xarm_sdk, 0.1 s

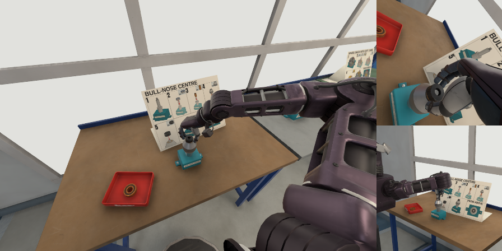R 436 -155 159, 0 -1 -100, 76 65 -1, 34, tips 13 16 104, 20 63 105, 5 62 106, -9 34 55, -18 33 50. Base. Camera 128 -33 526, 69 -26 -67, -36 -93 0
arm.set_servo_cartesian([436.5, -154.5, 158.6, -179.6, 0.5, 130.4])
arm.set_gripper_position(364)
arm.move_thumb(12.8, 15.5, 104.3)
arm.move_index(19.7, 62.9, 105.5)
arm.move_middle(5.0, 62.3, 105.6)
arm.move_ring(-8.5, 33.7, 55.0)
arm.move_little(-18.3, 32.8, 49.5)
base.move(0.0, 0.0, 0.0)

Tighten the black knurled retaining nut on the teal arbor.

arm.set_servo_cartesian([437.7, -154.5, 159.2, -179.8, -0.1, 153.1])
arm.set_gripper_position(361)
arm.move_thumb(12.6, 15.6, 104.3)
arm.move_index(19.8, 62.2, 105.4)
arm.move_middle(5.0, 61.7, 105.5)
arm.move_ring(-8.5, 33.7, 55.3)
arm.move_little(-18.0, 32.8, 49.6)
base.move(0.0, 0.1, 0.0)
